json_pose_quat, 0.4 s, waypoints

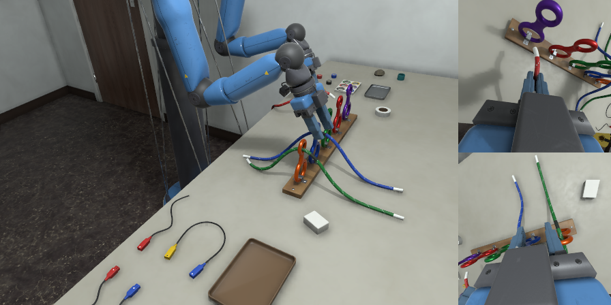R 546 -168 931, 45 8 -89, -16 -97 -17, 42. L 394 182 878, 51 -17 -84, 21 -92 32, 8. Base. Camera 813 -991 1442, -48 67 -56, 83 55 -6
{"right": {"position": [0.546, -0.168, 0.931], "rotation": [0.064, -0.968, 0.096, -0.225], "gripper": 0.042}, "left": {"position": [0.394, 0.182, 0.878], "rotation": [0.130, 0.948, 0.145, 0.250], "gripper": 0.008}, "base": [0.000, 0.000, 0.000]}

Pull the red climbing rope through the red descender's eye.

{"right": {"position": [0.516, -0.067, 0.952], "rotation": [0.140, -0.971, 0.050, -0.185], "gripper": 0.036}, "left": {"position": [0.404, 0.112, 0.888], "rotation": [0.244, 0.889, 0.104, 0.373], "gripper": 0.000}}
